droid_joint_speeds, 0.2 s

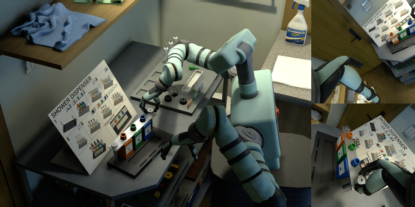R joints 90 54 -54 127 100 -113 110, 473 -68 125, -1 -1 -100, 97 26 -1, 25, tips 14 22 104, 20 59 105, 6 59 105. L joints 130 132 -62 128 156 -120 72, 301 384 315, 0 0 -100, -100 0 0, 81, tips 13 10 103, 18 -89 104, 3 -90 105. Torso joints 160. Base. Camera 203 1410 1329, 13 -78 -61, -99 -15 -2

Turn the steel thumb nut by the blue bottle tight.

[-0.81, -0.06, 0.95, -0.31, 0.21, 0.92, -3.09, 0.65, 0.000, -0.006, 0.000, 0.000, 0.006, 0.000, -0.003, 0.005, 0.000, 0.01, 0.01, -0.01, -0.02, 0.00, 0.00, -0.02, 0.00, 0.000, 0.000, 0.000, 0.000, 0.000, 0.000, 0.000, 0.000, 0.000, -0.002, 0.000, 0.000, 0.00]
